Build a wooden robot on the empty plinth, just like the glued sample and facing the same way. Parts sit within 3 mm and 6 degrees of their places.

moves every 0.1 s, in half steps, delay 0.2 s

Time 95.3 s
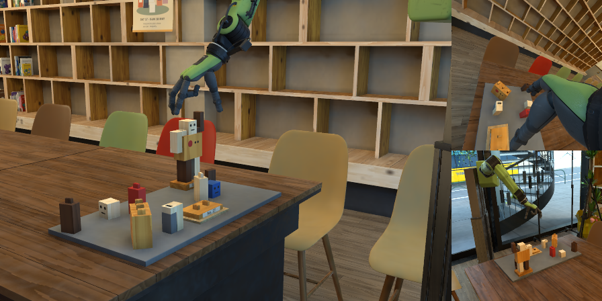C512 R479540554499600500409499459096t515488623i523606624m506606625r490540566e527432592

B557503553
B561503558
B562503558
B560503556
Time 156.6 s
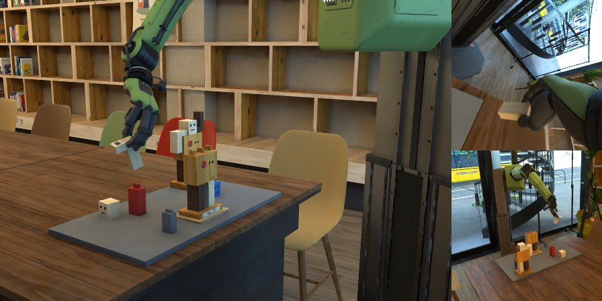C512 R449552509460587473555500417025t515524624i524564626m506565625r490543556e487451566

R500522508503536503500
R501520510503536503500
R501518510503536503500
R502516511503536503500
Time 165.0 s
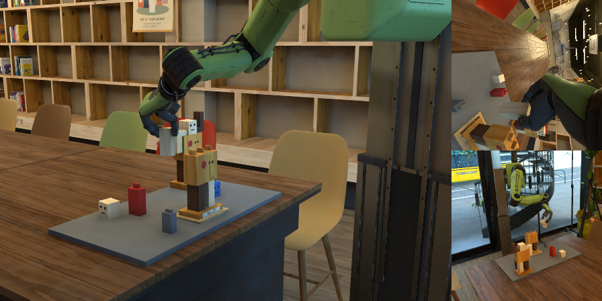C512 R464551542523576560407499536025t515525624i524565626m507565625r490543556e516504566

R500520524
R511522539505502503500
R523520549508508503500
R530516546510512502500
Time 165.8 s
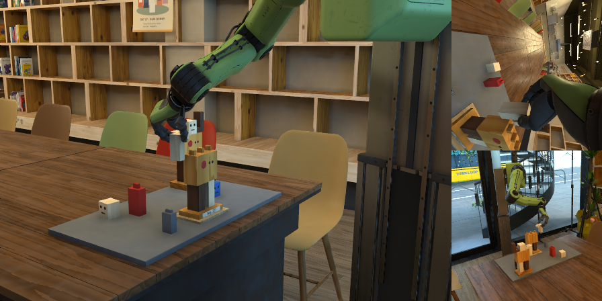C512 R470557555526572564410495543025t516525624i524565626m507565625r490543556e519497571

R511504501501508499500
hold
R501500499
R500500497500500500500
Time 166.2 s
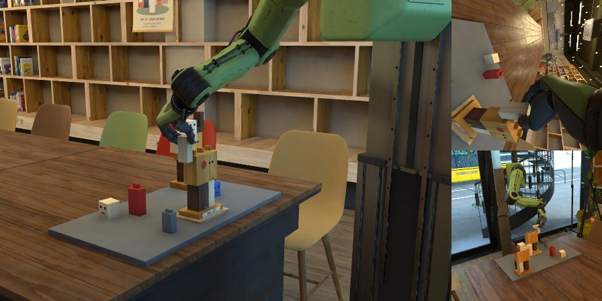C512 R474559556533571562414495551025t516525624i524565626m507565625r490543556e521500569

hold
R500500500
R501500501t503515496i499492498m499494498
R504502504500502503500
R504502504
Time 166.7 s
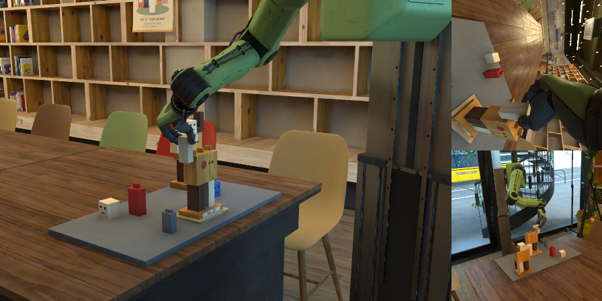C512 R474559556533571562414495551025t516525624i524565626m507565625r490543556e521500569

R503502503501502501500
R501500501
R500500500
hold
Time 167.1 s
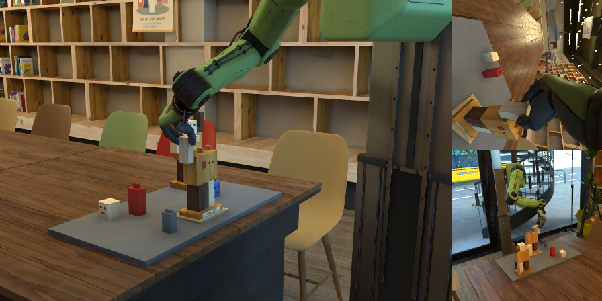C512 R475559557533571562415494552025t517525624i524565626m506565625r490543556e522500570

hold
R500504500
R500518500e500518500
R501534499e500536500
R500542497e500544500
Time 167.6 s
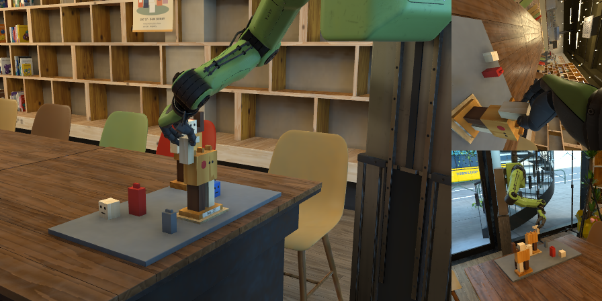C512 R475561557533571562415494552025t517525624i524565626m506565625r490543556e522501570

R499536499e500536500
R499522499t500515496e500524500
hold
hold
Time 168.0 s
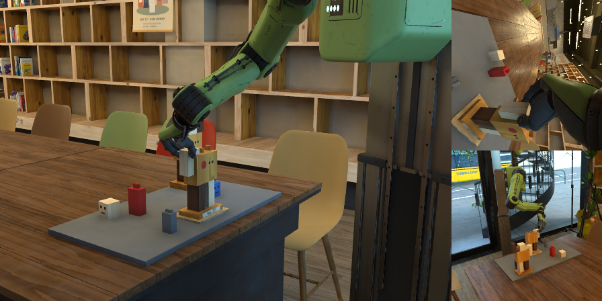C512 R474568557533571562415494552025t516525624i524565626m506565625r490543556e522508570

R501502501
hold
hold
Rt501508498i499496499m500497499
Rt500501500i500499500m500499500
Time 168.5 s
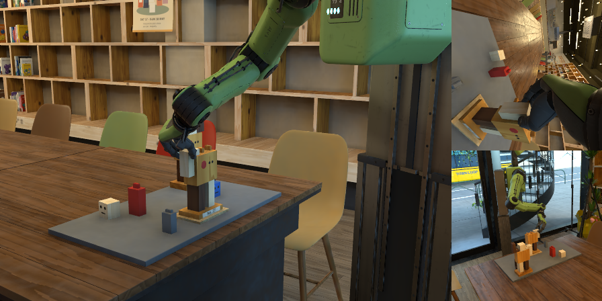C512 R474569557533571562415494552025t515525624i524565626m506565625r490543556e521509570

Rt500499500i500501500m500501500
Rt500498500i500503500m500503500
Rt500497500i500504500m500504500
Rt500493500i500510500m500508500r500499502
Rt500486500i500516500m500515500r500499505
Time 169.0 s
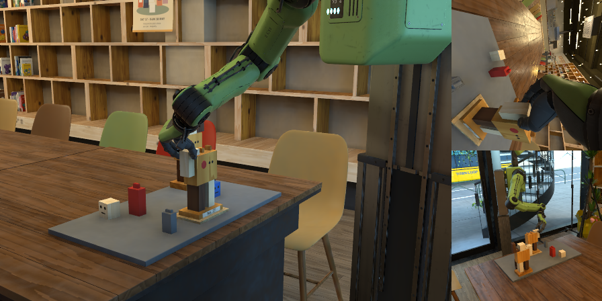C512 R475569557533571562415494552031t515522624i524568626m506568625r490543556e522509570

Rt500489500i500514499m500514500r500499505
Rr500499505
Rr500499505
Rr500499504
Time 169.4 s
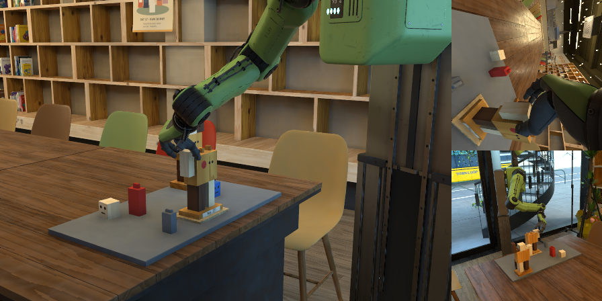C512 R475569557533571562415494552057t515510624i524583626m506583625r490542561e522509570

Rr500499503
R496500493497500503500
R487500482493498504500
R475502472488496505500
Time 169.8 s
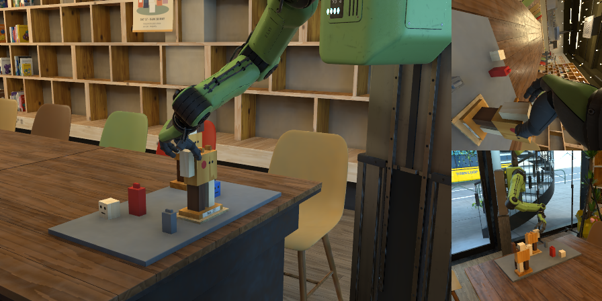C512 R474569557533571562415494552060t515509624i524584625m506584625r490540566e522509570

R461508465485496508500
R443518473484500509500
R428530492487504509500
R419538508488508508500
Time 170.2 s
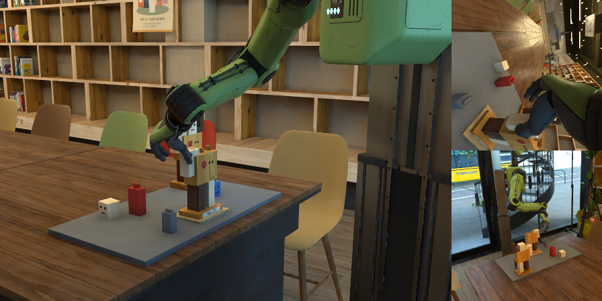C512 R465571550528579554414494551060t515509624i524584625m506584625r490540566e520514566

R415542522491508508500
R418540531492510509500
R419538535491510511500
R419536535491510511500
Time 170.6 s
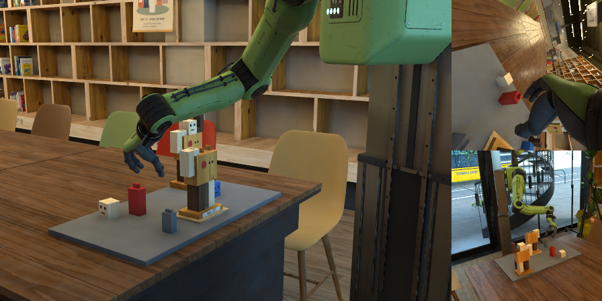C512 R449579553527584548418494557060t515509624i524584625m506584625r490540566e516520560

R422532535490510509500
R430528533491510508500
R442522531491508508500
R455518527494506508500
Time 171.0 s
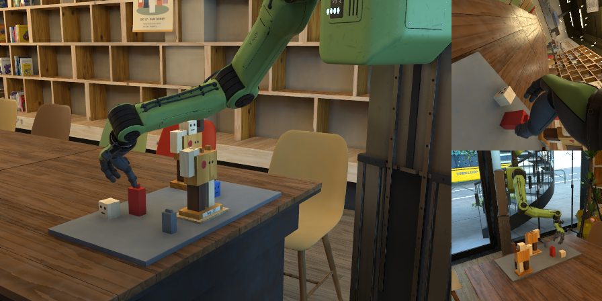C512 R430588560525589538424494565060t515509624i524584625m506584625r490540566e505525549

R466512522494506508500
R476508516
R490502507499502501500
R499500501
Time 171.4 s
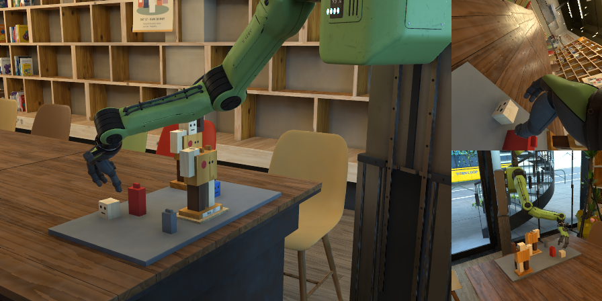C512 R422591564523592533427494568060t515509624i524584625m506584625r490540566e500526545

hold
hold
hold
R500518503497498500500
R500536503493498501500
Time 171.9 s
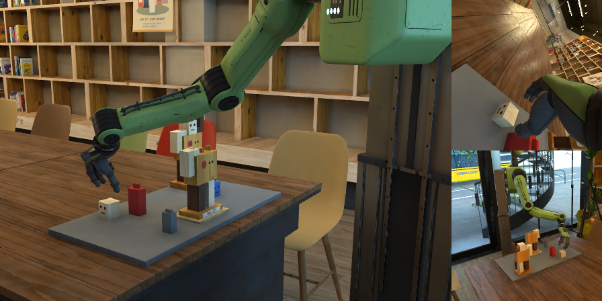C512 R421592565523592532428494569060t515509624i524584625m506584625r490540566e499526544

R501542501493498501500
R501538501494498500500
R500530500494498500500
R499524499494500500500
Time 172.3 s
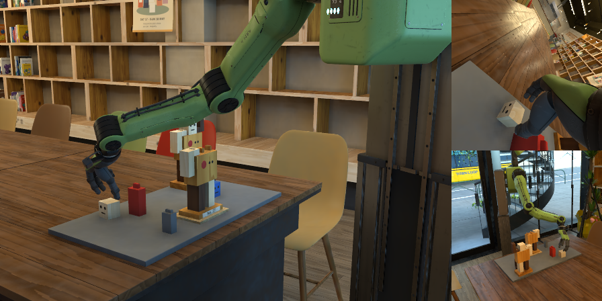C512 R421599565523593529427497568060t515509624i524584625m506584625r490540566e498528541

R500520500
R500514500497500500500
R500506500
hold
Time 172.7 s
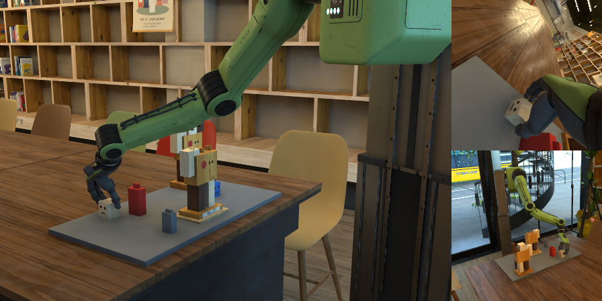C512 R421604565523594526427499568060t515509624i524584625m506584625r490540566e497528539

hold
hold
Rt500504500i500495500m500496500
Rt500505500i500494500m500495500
Rt500505500m500495500
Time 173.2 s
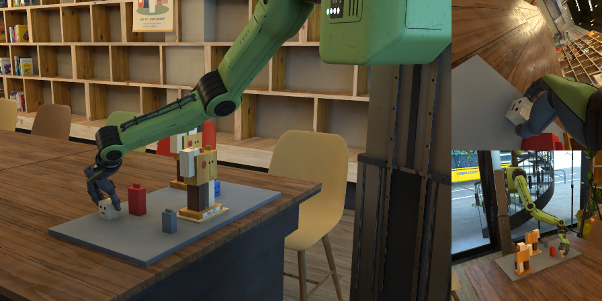C512 R421605565523594525426500568059t515510624i524584625m506584625r490540566e497528539

Rt500504500i500495500m500495500
Rt500504500i500495500m500495500
Rt500504500i500495500m500495500
Rt500504500i500495500m500495500
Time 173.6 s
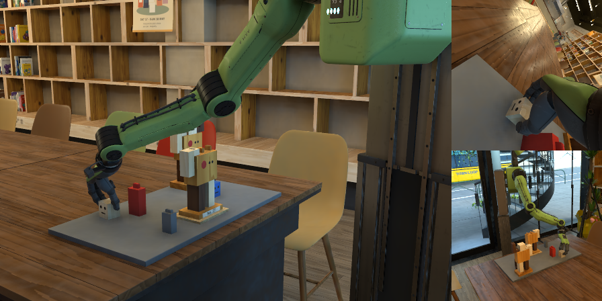C512 R421605565523594525426500568048t515515624i524577625m506578625r490540566e497528539

Rt500504500i500496500m500495500
Rt500501500i500496500m500495500
Rt500503499i499499500m500499499
Rt501509499i499498500m500497499r500500498
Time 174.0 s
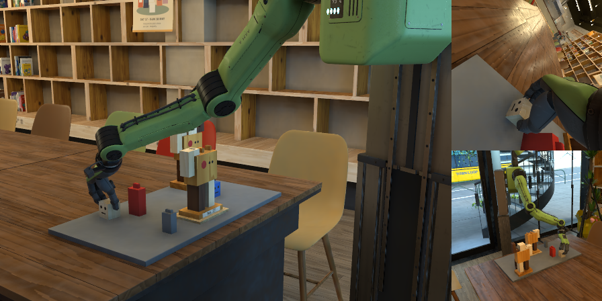C512 R421605565523594525426500568040t515518625i524572625m506572626r490540566e497528539

Rt501515497i499496499m500495498r500500497
R500498500t501515498i499494499m500494498
R500488500503500500500t501515498i499492499m500492498r500500497
R500472500504500502500r500500497
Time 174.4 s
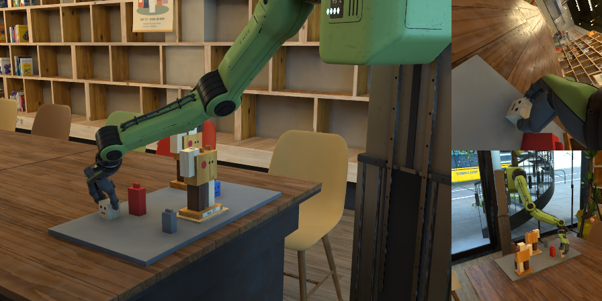C512 R421605565523594525426500568038t515520624i524572625m506572625r490540563e497528539

R500458500507500502500t500514497
R501446499508502500500i500492498r500500497
R500430497511502501500
R500414497514502501500r500501497
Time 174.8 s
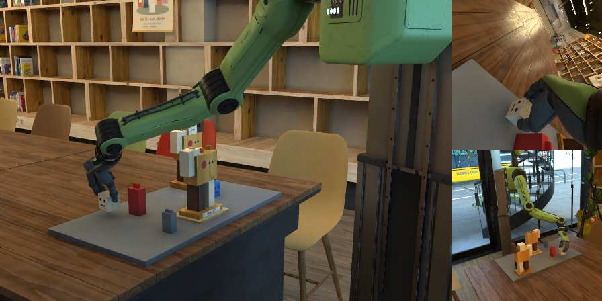C512 R421598565522593529427496568037t515520625i523572626m507572625r490540561e498527542

R500406497516504499500
R500408497516506497500
R499418499513506496500t502515497i499494499r500501499
R499430499510504496500
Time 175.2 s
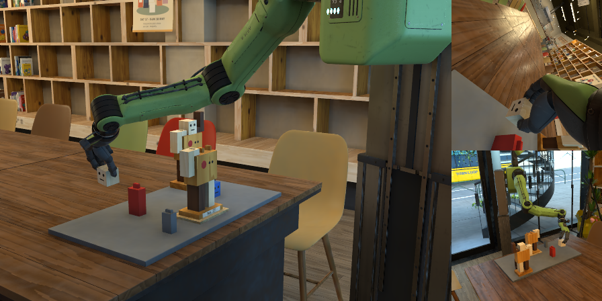C512 R421579565522589539428488569037t515519624i524571625m507572625r490541557e499522549

R499442499507504496500
R500456500506504497500r499501499
R501476501503502497500
hold
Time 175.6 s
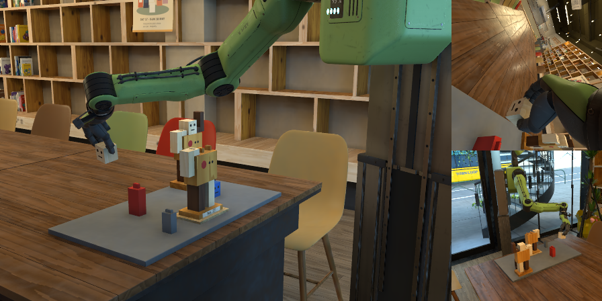C512 R421563565526586545431484570037t515519624i524572625m507572625r490542556e496517551

hold
hold
R501494499e500494500
R501482499e500482500
R500466500e500466500
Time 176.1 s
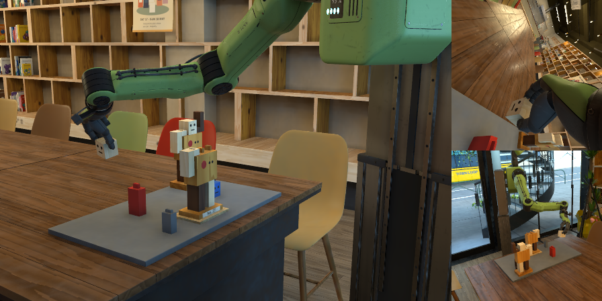C512 R421562565527585545431484570037t515519624i524572625m507572625r489543556e495516551

R500454500e500456500
R501448499e499454501
R501452499e501456501
R501464501e501462499
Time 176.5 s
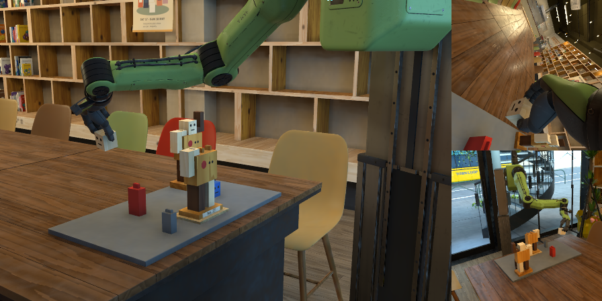C512 R421556565527585545431485570037t515519624i524572625m507572625r489543556e495510551

R501482501
hold
hold
hold
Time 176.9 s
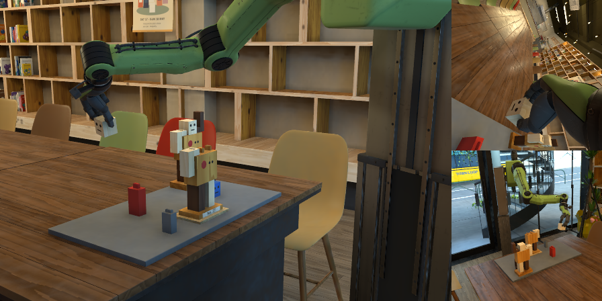C512 R421548565527585545431484570037t515519624i524572625m507572625r489543556e495502551

hold
hold
B500500496
B500500486
B500500471
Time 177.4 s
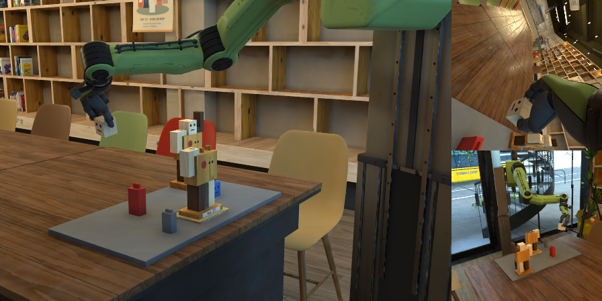C512 R421548565527585545431484570037t515519624i524572625m507572625r489543556e496502552

B500500458
R503500503 B500500447
B500500438
R501500501 B500500432
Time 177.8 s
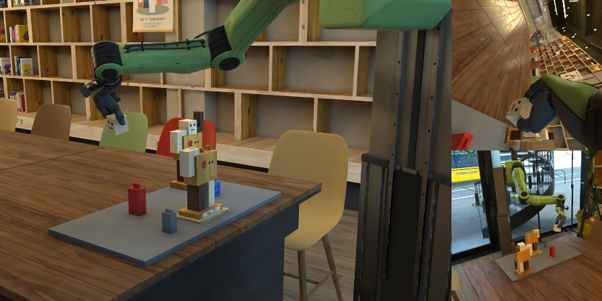C512 R429548577530585543436484575037t515519624i524572625m507572625r489543556e502502557

R501500501500500500500 B500500428
B500500426
B500500427
R501498499 B500500431
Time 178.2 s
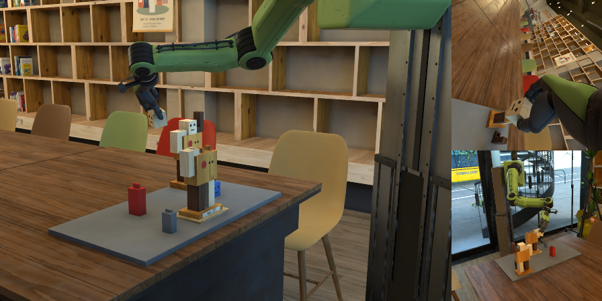C512 R458548608540585535455484588037t515519624i524572625m507572625r489543556e527502574

B500500437
R500498497 B500500445
B500500456
Rt500515497i499493498m499493498 B500500467
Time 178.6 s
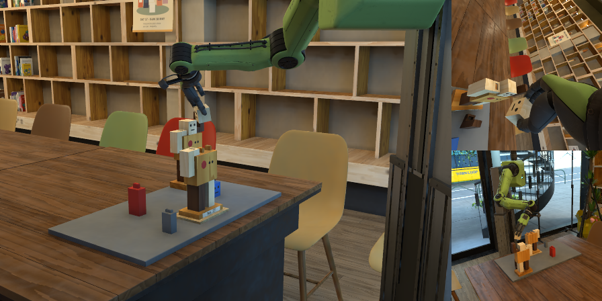C512 R485548628545585527472484595037t515519624i524572625m507572625r489543556e544502580

R497498497 B500500480
hold
R497498497
hold
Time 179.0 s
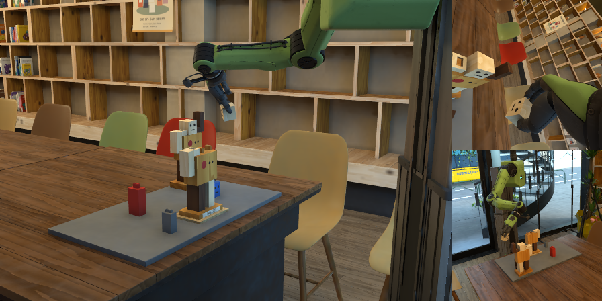C512 R502548636548585522483484597037t515519624i524572625m506572625r489543556e555502583

hold
hold
R496502493500494500500
R492504485500486500500
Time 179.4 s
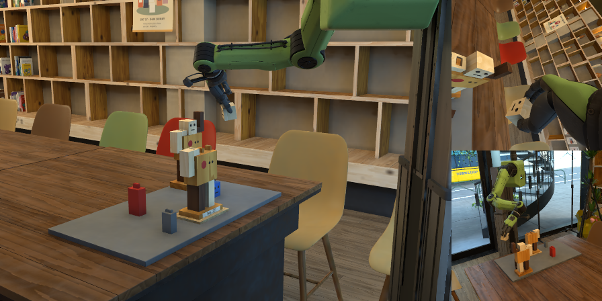C512 R502548636548585522483484597037t515520624i524572625m506572625r489543556e555502583

R488506478500480500500
R486506472500474500500
R483510467501470501500
R482510465500466503500
